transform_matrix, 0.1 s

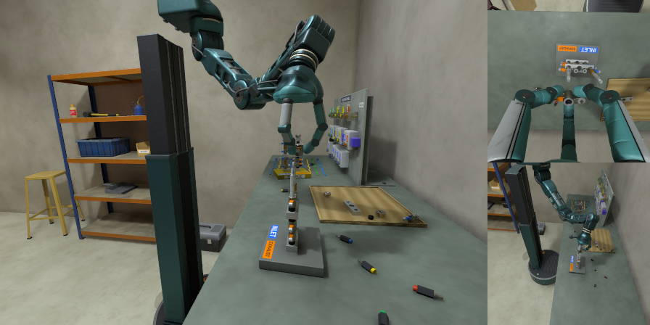R 420 -425 270, 0 0 -100, 49 87 0, 21, tips 0 -19 152, 15 9 152, -17 10 152. Base. Camera 412 -929 342, -21 96 -20, 98 21 -3
matrix: -0.871 0.491 -0.002 0.420 0.491 0.871 -0.001 -0.425 0.001 -0.002 -1.000 0.270; gripper: 0.021; thumb: 0.000 -0.019 0.152; index: 0.015 0.009 0.152; middle: -0.017 0.010 0.152
base: 0.000 0.000 0.000

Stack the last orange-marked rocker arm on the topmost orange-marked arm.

matrix: -0.871 0.491 0.010 0.411 0.491 0.871 0.013 -0.425 -0.002 0.016 -1.000 0.258; gripper: 0.017; thumb: 0.000 -0.018 0.151; index: 0.014 0.008 0.151; middle: -0.014 0.008 0.151
